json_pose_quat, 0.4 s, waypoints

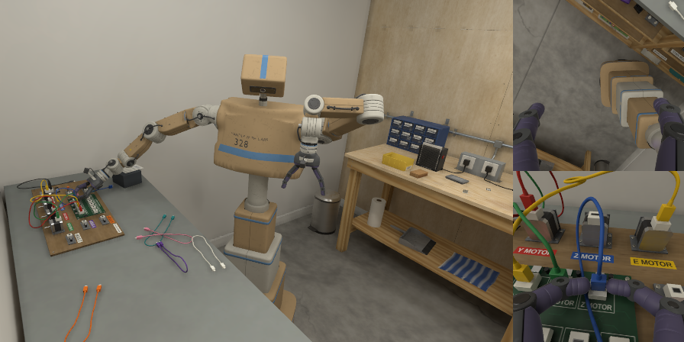R 338 -817 36, 75 -44 -50, -51 -86 -1, 16, tips 0 -17 129, 0 16 130. L 314 261 294, 0 0 -100, 0 -100 0, 126, tips 0 75 146, 0 -74 147. Base. Camera 1439 401 814, -89 -26 -38, -30 95 6
{"right": {"position": [0.338, -0.817, 0.036], "rotation": [0.129, 0.835, -0.229, 0.484], "gripper": 0.016, "thumb": [0.000, -0.017, 0.129], "index": [0.000, 0.016, 0.130]}, "left": {"position": [0.314, 0.261, 0.294], "rotation": [0.000, -1.000, -0.001, 0.001], "gripper": 0.126, "thumb": [0.000, 0.075, 0.146], "index": [0.000, -0.074, 0.147]}, "base": [0.000, 0.000, 0.000]}

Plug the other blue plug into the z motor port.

{"right": {"position": [0.322, -0.808, 0.050], "rotation": [0.131, 0.834, -0.229, 0.485], "gripper": 0.025, "thumb": [0.000, -0.021, 0.130], "index": [0.000, 0.021, 0.130]}, "left": {"position": [0.313, 0.262, 0.294], "rotation": [-0.001, -1.000, -0.001, 0.001]}}
